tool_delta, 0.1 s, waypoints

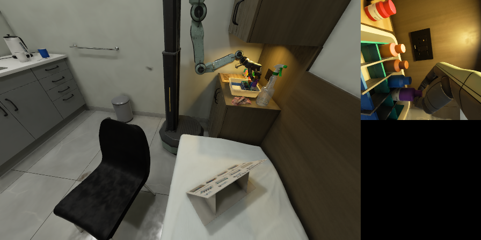R 675 420 1128, 15 71 -68, 99 -14 7, 7, tips 20 38 148, 21 74 150, 8 53 77, -14 51 68. Base. Camera 1375, 2 62 78, 100 -3 0

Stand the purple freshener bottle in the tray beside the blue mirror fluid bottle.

R517497518499500500493t501516495i503484495m500500500r500500500 B500500501
